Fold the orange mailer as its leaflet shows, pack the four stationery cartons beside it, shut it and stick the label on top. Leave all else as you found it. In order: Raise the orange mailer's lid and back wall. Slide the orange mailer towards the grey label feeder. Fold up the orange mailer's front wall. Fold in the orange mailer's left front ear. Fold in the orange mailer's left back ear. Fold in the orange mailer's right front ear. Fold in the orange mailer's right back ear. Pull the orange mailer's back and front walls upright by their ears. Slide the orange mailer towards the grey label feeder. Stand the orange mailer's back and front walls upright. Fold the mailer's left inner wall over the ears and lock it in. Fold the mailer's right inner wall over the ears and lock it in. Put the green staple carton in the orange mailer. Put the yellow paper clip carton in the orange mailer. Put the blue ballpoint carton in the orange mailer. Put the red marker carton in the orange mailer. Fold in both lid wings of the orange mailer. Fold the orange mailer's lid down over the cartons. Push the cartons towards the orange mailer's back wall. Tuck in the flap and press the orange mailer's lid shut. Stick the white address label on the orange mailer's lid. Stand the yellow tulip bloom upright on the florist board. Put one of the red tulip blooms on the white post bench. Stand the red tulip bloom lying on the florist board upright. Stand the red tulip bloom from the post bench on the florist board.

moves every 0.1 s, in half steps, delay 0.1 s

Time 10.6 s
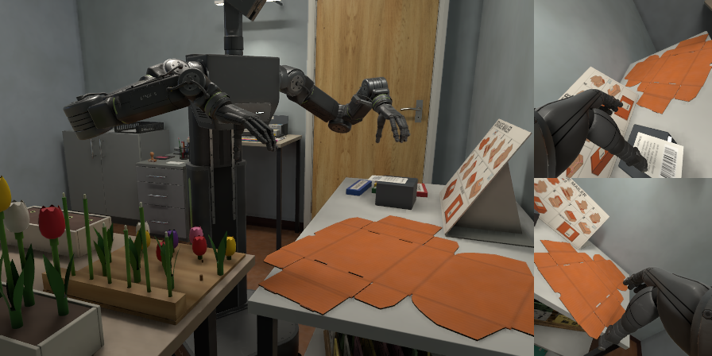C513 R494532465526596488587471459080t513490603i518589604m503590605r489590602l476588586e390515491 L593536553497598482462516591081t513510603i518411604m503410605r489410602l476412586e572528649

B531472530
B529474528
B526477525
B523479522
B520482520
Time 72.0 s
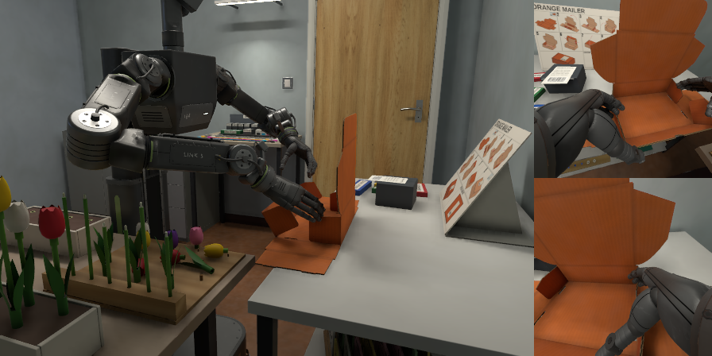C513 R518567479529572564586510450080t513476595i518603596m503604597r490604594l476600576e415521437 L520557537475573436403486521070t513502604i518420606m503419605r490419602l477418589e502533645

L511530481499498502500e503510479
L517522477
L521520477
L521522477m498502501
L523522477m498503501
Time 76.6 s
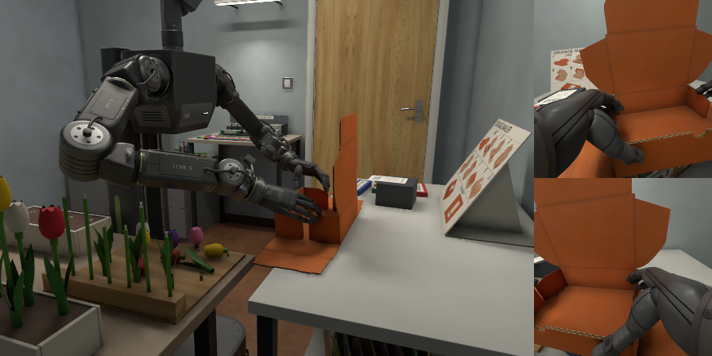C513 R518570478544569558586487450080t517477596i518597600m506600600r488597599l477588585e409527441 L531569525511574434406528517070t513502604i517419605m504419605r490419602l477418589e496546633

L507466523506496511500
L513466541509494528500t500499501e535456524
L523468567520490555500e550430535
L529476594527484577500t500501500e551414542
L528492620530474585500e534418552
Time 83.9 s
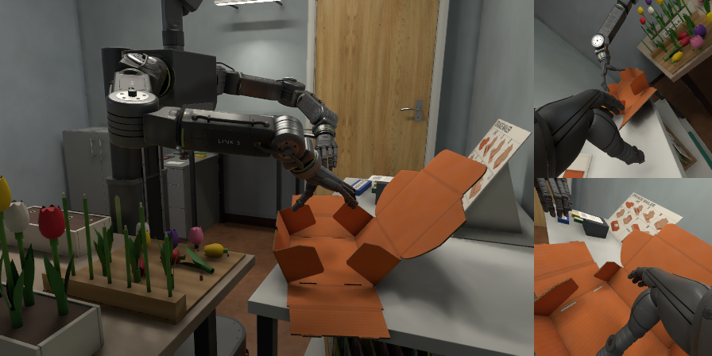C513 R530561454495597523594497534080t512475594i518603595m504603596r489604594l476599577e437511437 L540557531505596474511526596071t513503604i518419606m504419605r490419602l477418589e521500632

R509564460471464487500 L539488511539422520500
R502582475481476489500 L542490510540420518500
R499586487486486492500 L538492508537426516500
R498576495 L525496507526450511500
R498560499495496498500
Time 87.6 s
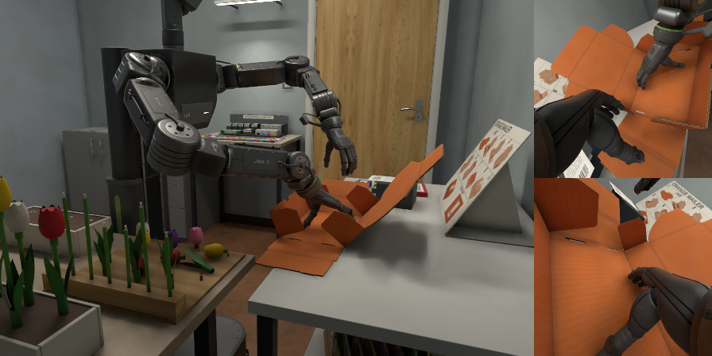C513 R538587493503600501596497529080t513472593i518603595m503604596r489604594l476599577e451527451 L550555534494599509448489585071t513503604i518419606m504419605r490419602l477418589e525482619

R497498503m502498502 L492500483496528498500
R497486503 L488502468493552497500
R496462500 L486504457491564496500
R497436497502502501500t499501501 L485508454488566497500
R496412489504506502500t499502502m499501499 L482510451488564497500
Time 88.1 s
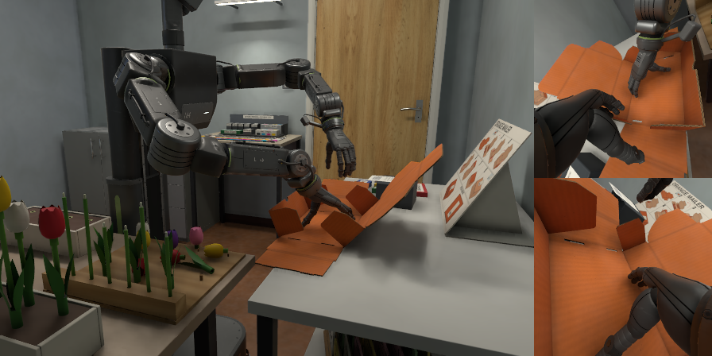C513 R538586494502600501596498529080t514473593i518603595m505602598r489604594l476599577e451526450 L549555531497600508465492593071t513503604i518419606m504419605r490419602l477418589e525485617

R493400482508510506500t499502502 L482512451490560498500
R493402471516518507500m499502499 L482516446492556499500
R489416460527526508500t500501500 L482522446493552501500e497552437
R484438447541538505500e457474468 L483534444493546501500
R479456438551548503500 L485548450494538499500
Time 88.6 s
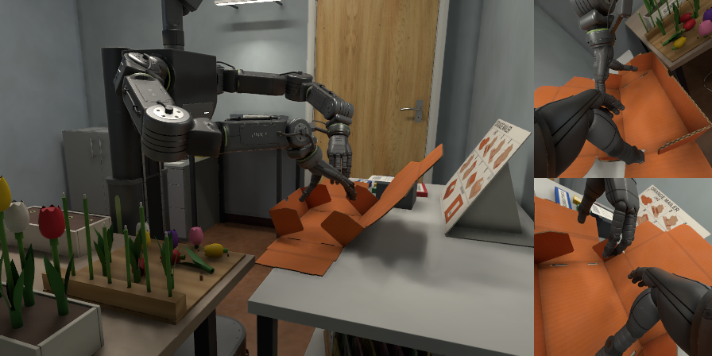C513 R537565489499600510598499519080t513475595i518603595m504604597r489604594l476599577e448518444 L545559518499600501515499599071t513503604i518419606m504419605r490419602l477418589e526497608

R477474433558558502500 L490570463496524498500
R476484435559562500500 L495586481
R482492442555562498500 L500592491
R489496449551560498500 L501584498
R499500454546560499500 L499566502
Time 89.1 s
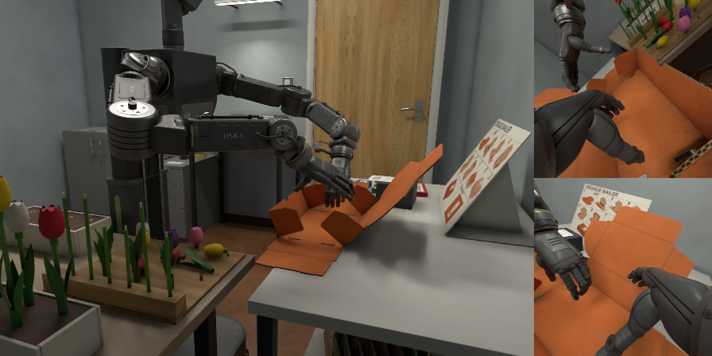C513 R533558476511587548597501476080t513475595i518603595m504604597r489604594l476599577e433516438 L544574510499600498532502595071t513503604i518419606m504419605r490419602l477418589e523510596

R504504460540556498500 L498546504
R505516478527538499500 L498530504
R501524498 L499518502
R494524513504506500500 Lt500499500m499500500
R488518517 L500512504
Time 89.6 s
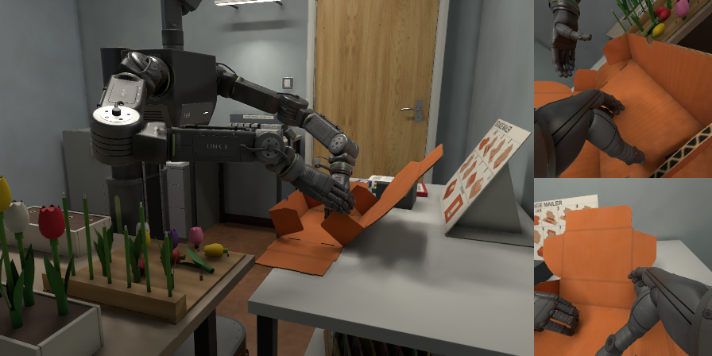C513 R534560469531572562583510446080t513475595i518603595m504604597r489604594l476599577e427519438 L544584510500600498532502595071t513503604i518419606m504420605r490419602l477418589e520516593

R480512520 Lt500498501m499499501
R474508519
R467508520 Lt500497500
R465508520 Lt500497500
R465510520m499499500 Lt500495501i500501500m499500501
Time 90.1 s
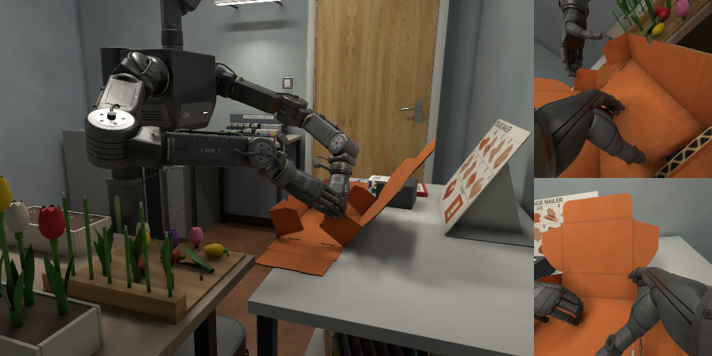C513 R529563473532571562583510445080t513475595i518603595m504604597r489604593l476599577e424521438 L544584509500600498532502595071t513503605i518419606m504420605r490419602l477418589e520516592

R467512520 Lt500490501i500504500m499502500
R468516519m498499500
R470518518r501499500 Lt500492501
L500504504t500493501i500501500m500501501e503494499
R490506507m498500500e497494497 L500494504t500494501e505490502
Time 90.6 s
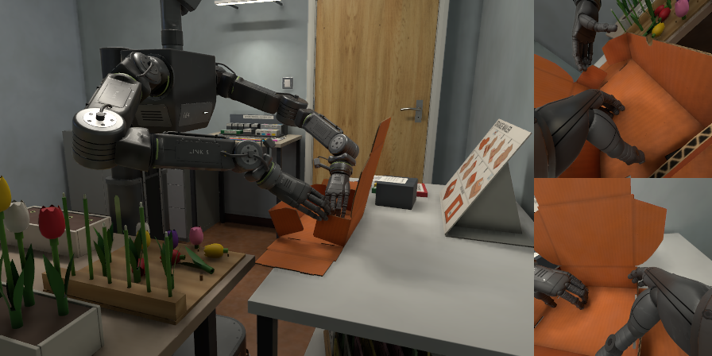C513 R522565476532572562583510445080t513475595i518603595m504603596r489605593l476599577e418521438 L544584510500600499532501595070t513503604i518421606m504420604r490419602l477418589e520516592

L498474504t500496501
Rm497500500r501499501 L498448504i500499500m500501500
Rm497501500 L496424505497496501500t500503500i500498500m500499500
L495412507497492501500t500503499
Rm497501500 L493404510497484501500e520436539
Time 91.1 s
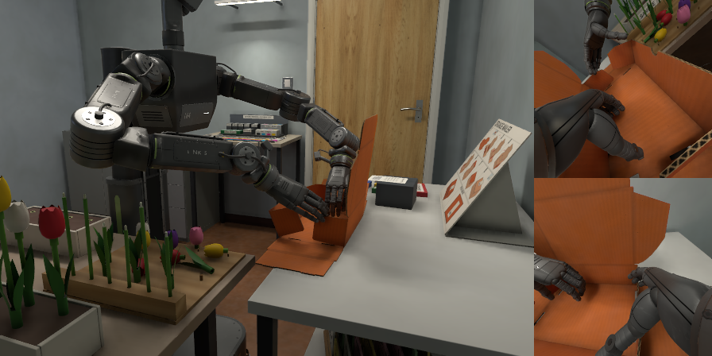C513 R521567477532572562583510445080t513475595i518603595m504603597r489605593l476599577e417520437 L544577510500600498531502595066t513499605i518421606m504420605r490419602l477418589e522511595

Rm497501500r502498501 L494406519496472500500
L506430536485450495500
L519456552473432488500
L521476557466432487500e498456598
L511482551466440492500e489510594
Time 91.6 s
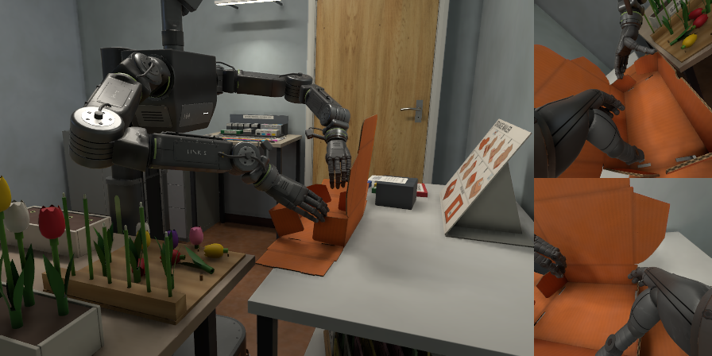C513 R521567477532572562583510445080t513475595i518603595m504603597r489605593l476599577e417520437 L546560515505599491503509600069t513502604i518420606m504420605r490419602l477418589e526496610

Rm496501499r502497502 L508486541468446493500e478576591
L516488542470440489500e463618584
L527486553463424484500e446638579
L535482565458410481500
Rm496502499 L538478572454404480500
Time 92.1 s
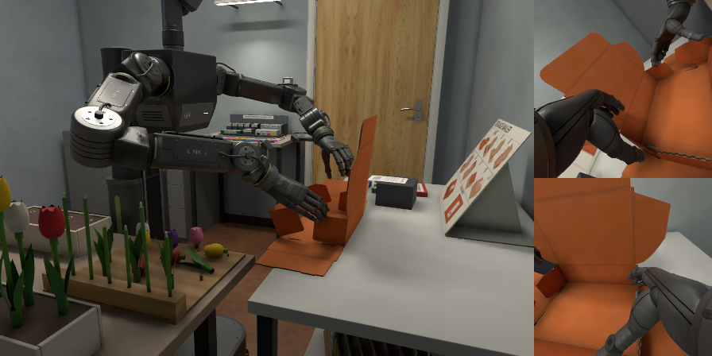C513 R521567477532572562583510445080t513475595i518603595m504603597r489605593l476599577e417520437 L549557524522594473461533586069t513502604i518420606m504419605r490419602l477418589e520510630

L534482563460416482500
L522490540475446487500
L509496519
Rr503496501
L501500503500498500500
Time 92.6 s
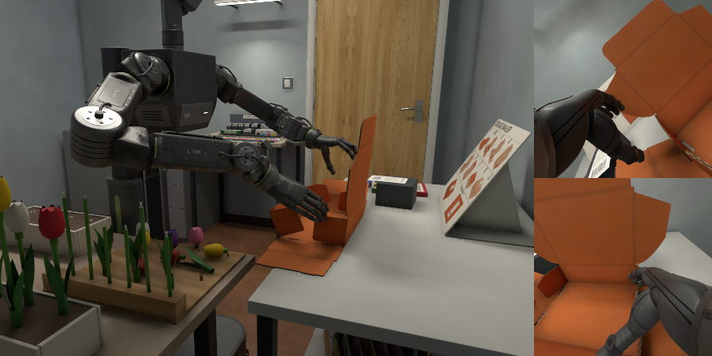C513 R521567477532572562583510445080t513475595i518603595m503603597r489605593l476599577e417520437 L556553535546583469431556547069t513502604i518420606m504419605r490419602l477418589e510529635

Rm496503499
R499500502
R499502502
R499504502
R498508504r504496502 L503502499
R498510504 L514502493
R499512502 L525504489
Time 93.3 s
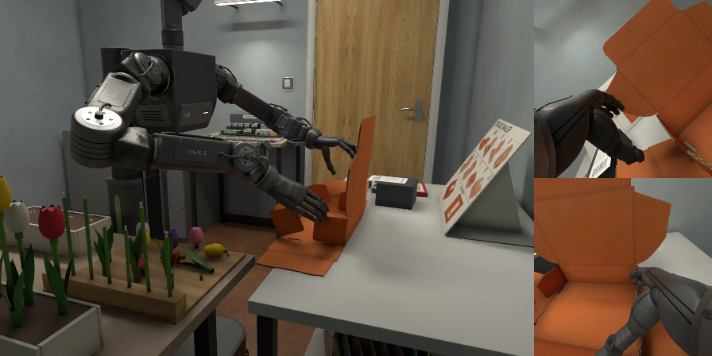C513 R521567477532572562583510445080t513475595i518603595m504603597r489604593l476599577e417520437 L556553535547583469431556545069t513502604i518420606m504419605r490419602l477418589e510529635

L530504487e513492481
Rm495504498 L531504485
Rm494504498 L531502485
L527502488
Rm493504498r502496503
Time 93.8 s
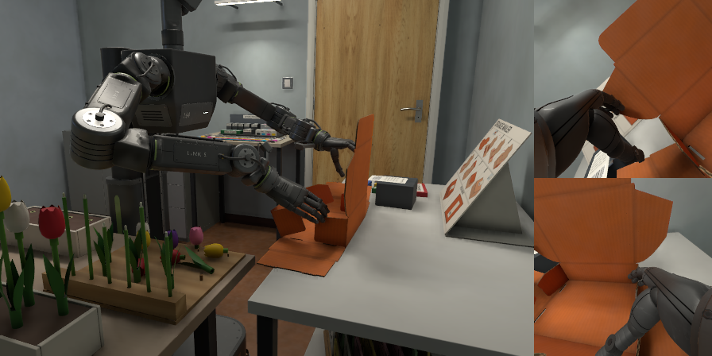C513 R521568477533572561583509445080t513475595i518603595m505603597r490605593l476599577e417521438 L563554532547583469431556545069t513502604i518420606m504420605r490419602l477418589e512528631

hold
Rm492504498r501495503
Rm492504499
hold
Rm492503499r502494503
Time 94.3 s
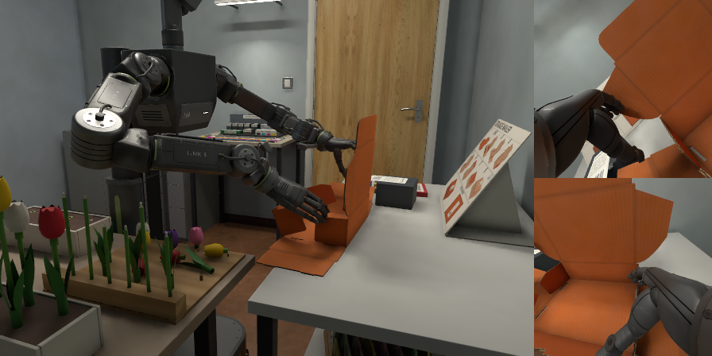C513 R521568477533572561583509445080t513475595i518603595m504604597r489605593l476599577e417521438 L564554531547583469431556545069t513502604i518420606m504420605r490419602l477418589e512528630

L503500497
Rm492503498 L510500491
Rr502494503 L518498488
Rm491503498 L522498486
Rr502493503 L522498484
L522498484
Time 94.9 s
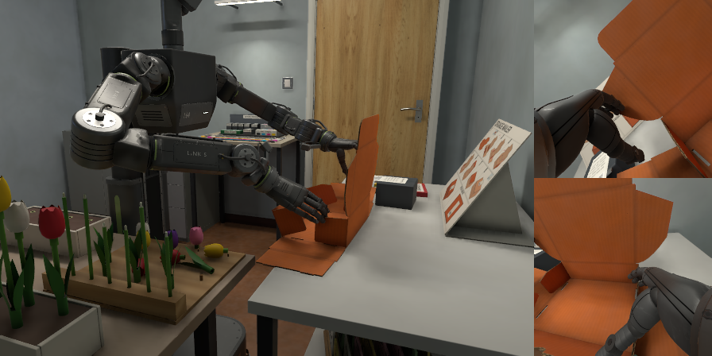C513 R521568477533572561583509445080t513475595i518603595m504604597r489605593l476599577e417521438 L567554530547583469431556545069t513502604i518420606m503420605r490419602l477418589e513528628

Rr503493503 L519498487
L512500492
Li500497499
hold
Li500496499
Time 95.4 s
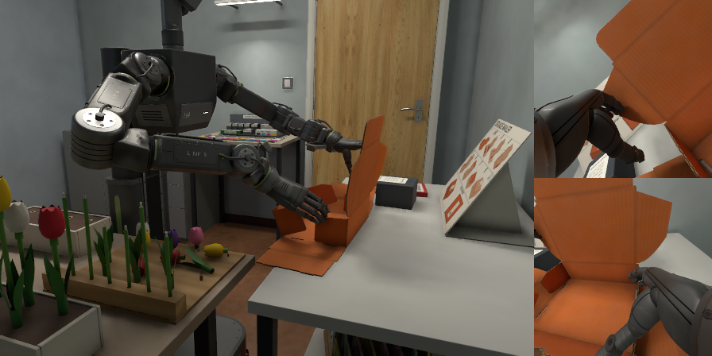C513 R521568477533572561583509445080t513475595i518603595m504604597r489605593l476599577e417521438 L571554527547583469431556545068t513502604i518422606m504420605r490419602l477418589e514528625

Rr504492503 L500500500502500501500
Rm491503498 Li500496499
Li500495499
hold
L497498503t500494500i500505500m500505500r500504500l500513503
Rr504492504 L488498508t500488500i500512500m500511500r500510500l500518503
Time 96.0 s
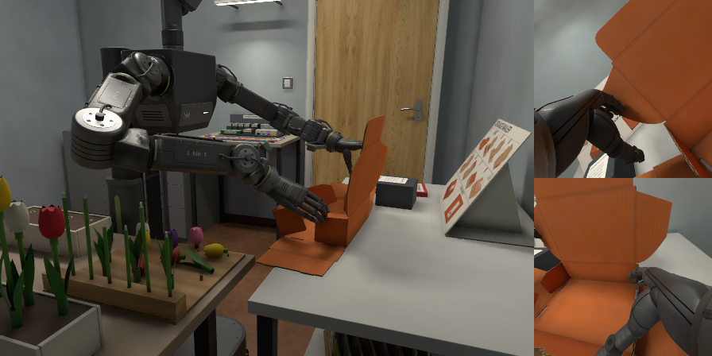C513 R521568477533572561583509445080t513475595i518603595m504603596r489604593l476599577e417521438 L571554527546583470431555546069t513502604i518420605m504420605r490419602l477418589e514527624

L478500514t500487500i500513500m500512500r500511500l500517502
L466500518t500488500i500513500m500512500r500511500l500512500
Rr505492504 L452500520t500489500i500512500m500512500r500512500l500504500e490504528
Rm490504498 L433498523t500490500i500507500m500511500r500512500l500503500e486506531
L403504512502496505500t500495500i500504500m500505500r500505500e486514518
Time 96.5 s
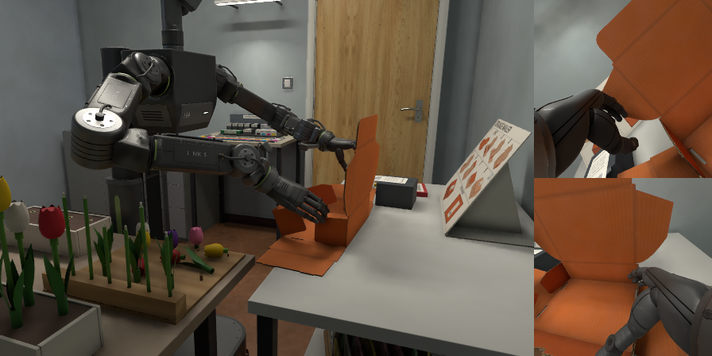C513 R521568477533572561583509445080t513475595i518603595m504603597r489604593l476599577e417521438 L564554530547583470431556546032t513484604i518440605m504438605r490436603l477439592e513528628

L360512486509490515500t500497500i500503500m500504500r500505500e486532478
L351516467511488520500i500501500m500501500l500501500e489542445
L381514467510490517500t501488497i500506499m500504499e492536444
L422512479508492512500t500499500i501500500m500501500
L441504474505498509500t500491498i500505499m500503499e460560456
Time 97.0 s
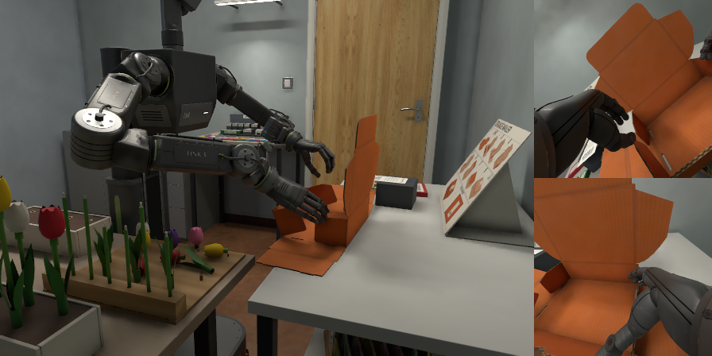C513 R521568477533572561583509445080t513475595i518603595m504603597r489604593l476599577e417521438 L538557527540589477423546544018t513475603i518445605m504444605r490443603l477441592e510534624

Rr506491504 L453504482503498508500t499504501i500498500m500499500e387626448
L459510489505496509500i500498501e348642444
L465514500506492507500i500497501e347618441
L464514497507492505500e363582440
Rm489505497 L458520492506494507500e379560442
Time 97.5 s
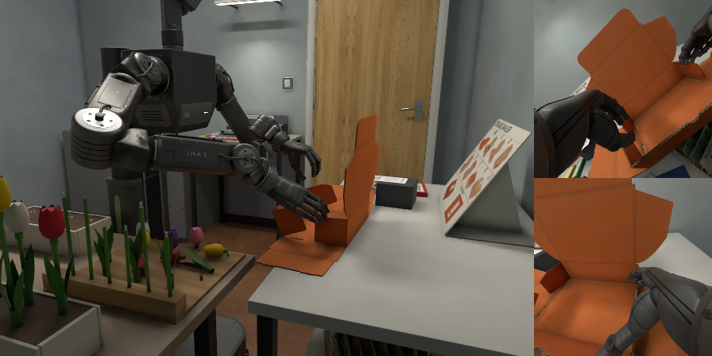C513 R521568477533572561583509445080t513475595i518603595m504603597r489604593l476599577e417521438 L528558524535592481419540543021t512477604i518443605m504444605r490443603l477441592e489556613

L453528488506494507500e394542449
L465536491e425524471
L483540495
L499542497
L508544497
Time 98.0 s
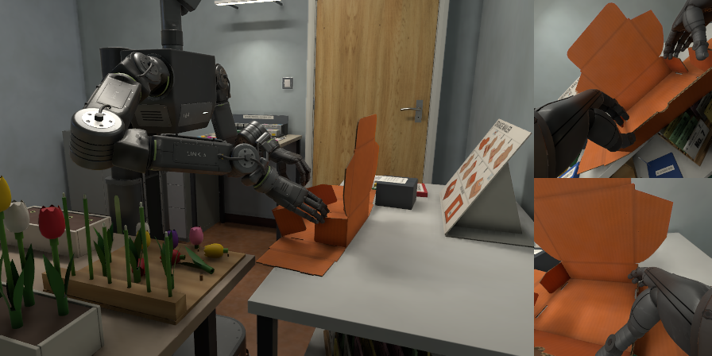C513 R521568477533572561583509445080t513475595i518603595m504603597r489604593l476599577e417521438 L521565522532594485416535541022t512478604i518443605m504444605r490443603l477441592e469564605

Rr507492504 L518546493
L524546491
Rm489506497 L520534494
Rr507491503
Rm488506496
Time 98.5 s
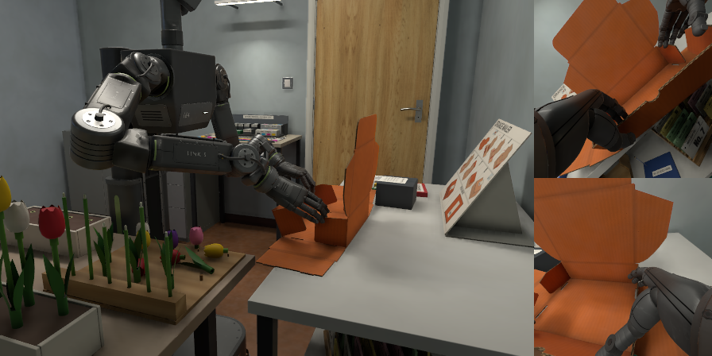C513 R521568477533572561583509445080t513475595i518603595m504603597r489604594l476599577e417521438 L524575520532594485416535541022t512478604i518443605m504444605r490443603l477441592e468565606

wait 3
R498504504 Lt500495500i500505500m500504500r500506500l500505500
R498502504
R498500504 Li500506500m500504500r500506500l500505500
Rm488506496 Lt500496500i500506500m500504500r500506499l500505500
Rr508491504 Lt500497500i500506500m500504500r500506500l500505500
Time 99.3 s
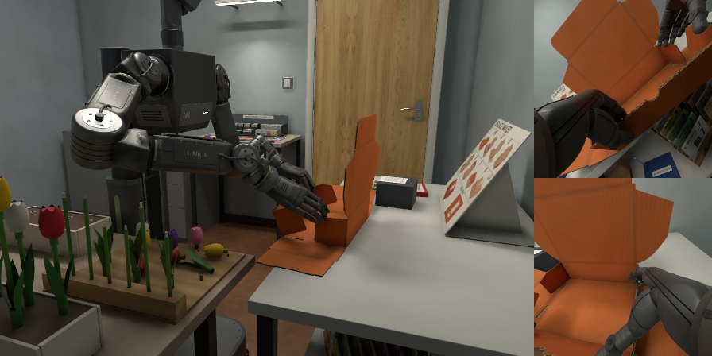C513 R521568477533572561583509445080t513475595i518603595m504603597r489604593l476599577e417521438 L525575520532594485416535541013t513473604i518448606m504447605r490449603l477446592e468565606

Lt500497500i500506499m500505500r500506500l500505500
Lt500496500i500506499m500505500r500505500l500506500
Rm488506496 Lt500496500i500505500m500505500l500506500
Lt500501500m500505500
Rr509490504 Lt500497499i500501499m499500500r500503500l500504500
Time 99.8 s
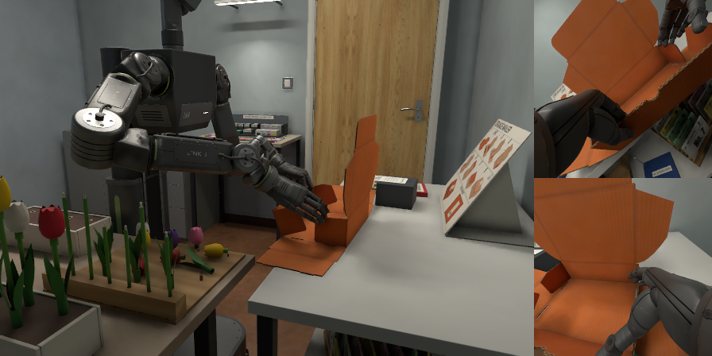C513 R521567478532572562583510445080t513475595i518603595m503604597r489605593l476599577e417521438 L525575520532593485416535541003t513470605i518456605m504454605r490456602l477453592e468565606

L500500500t501490497i499504498m500500499
Lt502482493i499506496m500502498
Rr509489504 L499500502499500502500t502480492i499506496r501503498
R497500501 L500498500495500511500t502480493i499508496m500504499r501504498l500502500
L500496500489500519500t502482493
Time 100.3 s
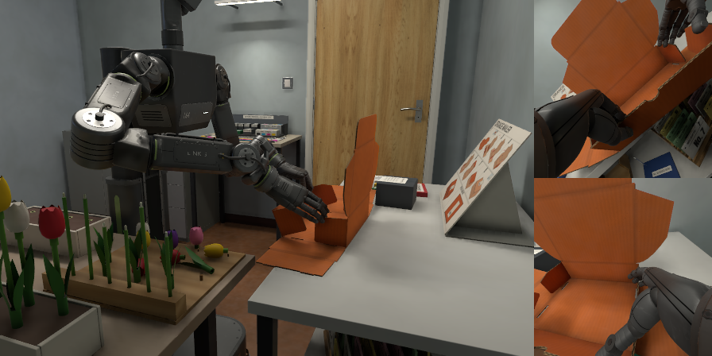C513 R521567478532572562583510445080t513475595i518603595m503604597r489605593l476599577e417521438 L525575520532594485416535541000t512468604i517457605m503457604r489458603l477458592e468565606

R495500502502498501500 L501494498486500527500i500510497l501502499
L501494498485500528500l501502499
R495500502m488505496r509488504 L501494498485500528500i500509496l500501499
R495500502 L500496500484500530500i499508497l499500500e512496497
R495502502500498500500r510488504 L498498499484498530500t503480492i499507497m500502499r500503499l498500500e524494504
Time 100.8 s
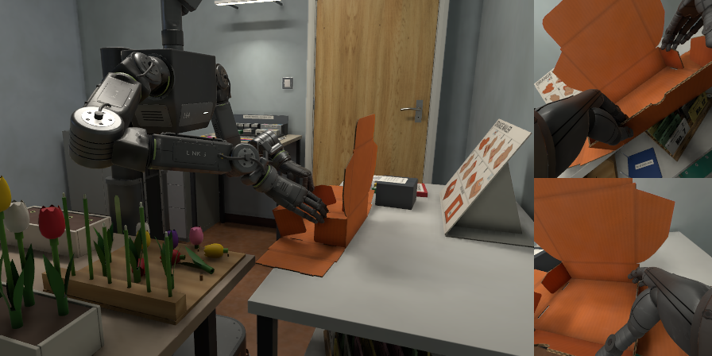C513 R520567477532572562584510446080t513475595i518603595m503604597r489605593l476599577e417520437 L524574519517596478412524540000t512469605i518459605m503458604r490458602l478459592e469564604

L500498500484498530500r500502499e535490511
R494500504 L501500498484500530500i500506497e541488516
R494500504501498503500r510488504 L500500500485500528500i500504498m501501499e540486518
L500500500489500519500r501501500
hold
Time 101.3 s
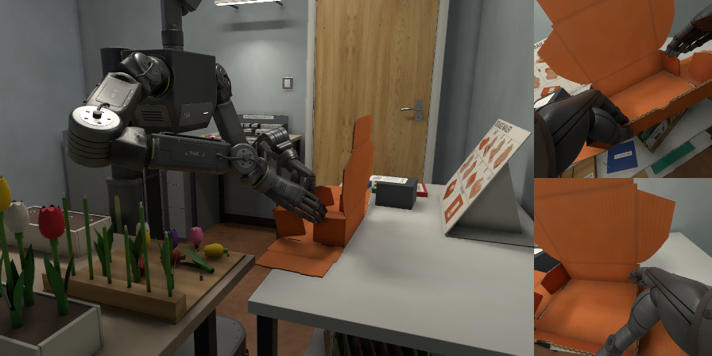C513 R519567477531572562584509447080t513475595i518603595m503604597r489604593l476599577e416519437 L524574518493594467408507538000t512471605i518461604m503459604r489459602l477459591e476562607

hold
hold
R498504504499504493500
R500510504495508487500 Lt504478492l497500500
R500512504494508480500r510488504
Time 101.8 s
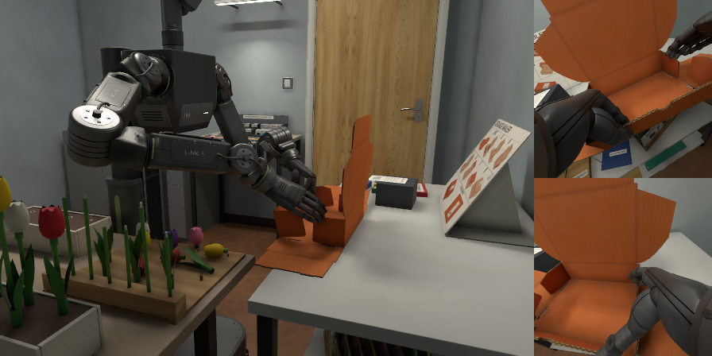C513 R519568477532572562584508447080t513475595i518603595m503604597r489604593l476599577e416520437 L524574518490593465408504538000t512471605i518460605m504458603r490458602l477459592e478562608

R498514504492506479500
R498518504491502476500
R498518504489500475500r510488504
R500514504493498482500m489506496
R501512503t496503502r510489504
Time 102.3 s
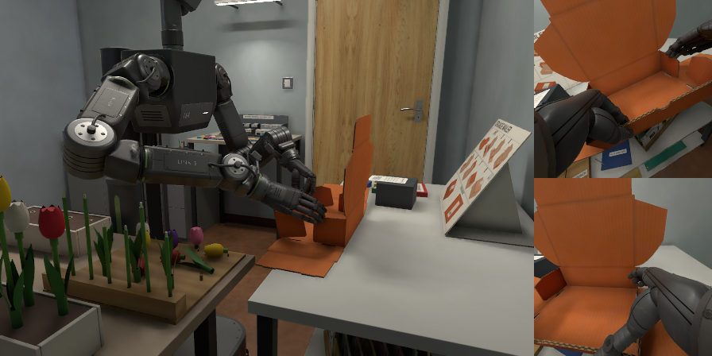C513 R520570477546569556582491444080t516473593i518603595m503603597r489603593l476599577e411527441 L524574518490593465408504538000t512470605i518460605m504458604r490458602l477459592e478562607

Rt494504502
Rt492504502
Rt491504502r510490504
Rt490505502
R504506502501498503500t489505502 L504498502e509496504
R504502500501496507500t488505502 L507498499e517492505
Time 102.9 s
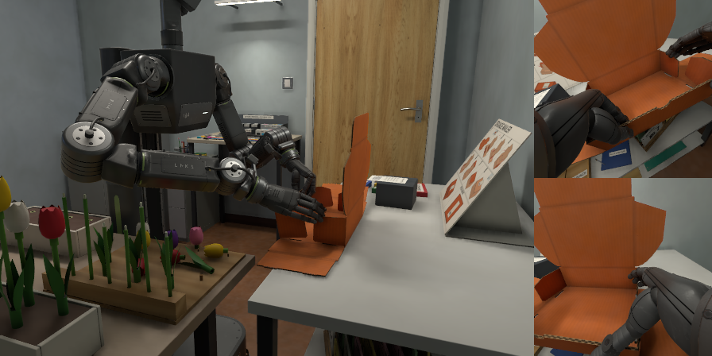C513 R519570477547568555582487445080t517474594i518603595m503604597r490603594l476599577e410528441 L524574518490593465408504538000t512470605i518459605m504458604r490458602l477459592e478562607

R505502498m490506496r510490504 L510498498t505479491m500501500l498500500e524490506
Rt489505501 L512498497e524490506
R503506497500500496500t490504501 L510498498e518492504
R503508497497500492500 L510498498499498502500
R501510498497498492500
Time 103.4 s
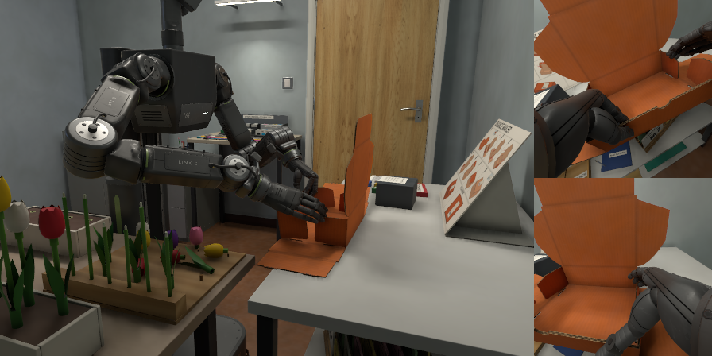C513 R520570477544570557584491446080t513476595i518603595m503604597r490604594l476599577e412526440 L525574517489593465408504538000t513470605i518460605m504458604r490458602l476458592e482560608

Rt491502500
Rm490505496r509491504
Rt493501499 Lr500502499l500501500
R500506500t494501500
Rt495500500 Lt503484494i499504499r500501499
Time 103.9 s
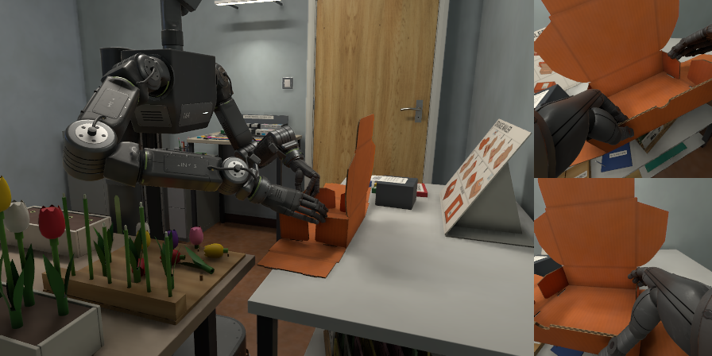C513 R520571477546569556584488446080t509478596i518603595m503604597r490604594l476599577e412527441 L526574517489593465407503537000t513470605i518459605m504458604r490458602l477458592e483559608

R500506500500500496500t496499499r509491503 L503500499t501494499i500501500m500501500r500501500l499500500
R500506500498502495500t496499499m490504496 L505500498t500501500i500499500m500499500r500499500l499499500e514492504
R500506500498502495500t497500499 L506500496t500501500m500498500l499498500e521488507
R502506501498502495500t497500500 L504498495t500501500i500498501m500497500r500497500l500498500e523488508
L502494496t501501499i500496501m500497500r500497500l500497500
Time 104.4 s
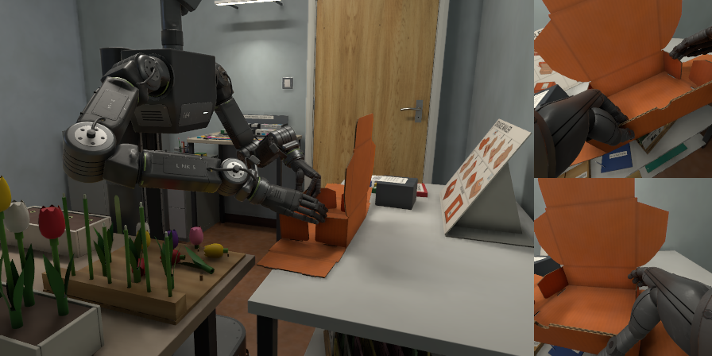C513 R520571477548569555583486446080t511474594i518603595m503604597r490603594l476599577e411528441 L527574517489593465407503537002t512473605i518460605m504457604r490457602l476457592e485558609

L501488498t501504499i500490501m500494500r500492500l500494500
Rr509492503 L501478503496500500500t501509499i500484501m500488501r500487500l498486500
Rt496501500 L501466507488500503500t500513499i500482500m500484501r500485500l500483500
Rr509493503 L501450512473496506500t500515500i500482499m500482501r500483500l500483500
L506438522461492509500t500516500i500481499m500481500r500483500l500481500
